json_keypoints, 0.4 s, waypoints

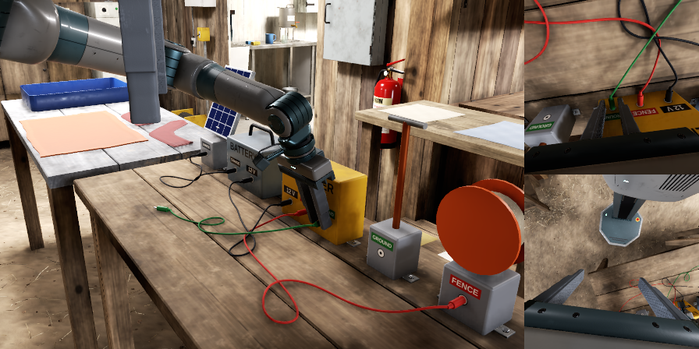R 356 -66 417, 0 0 -100, 0 100 0, 128. L 655 357 55, 31 14 -94, -41 91 0, 28. Base. Camera 398 -544 505, 13 93 -35, 99 -14 0
{"right": {"points": [356.6, -66.2, 536.9, 356.4, -140.4, 417.1, 356.3, 7.6, 416.8]}, "left": {"points": [618.2, 340.6, 168.4, 645.3, 379.4, 55.5, 665.2, 335.5, 55.5]}, "base": [0.0, 0.0, 0.000]}

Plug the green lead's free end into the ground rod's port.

{"right": {"points": [356.3, -65.9, 537.1, 356.2, -140.1, 417.1, 356.2, 7.9, 417.0]}, "left": {"points": [567.2, 345.6, 203.3, 583.9, 389.9, 90.4, 614.5, 352.6, 90.6]}, "base": [-0.3, -0.1, 0.000]}
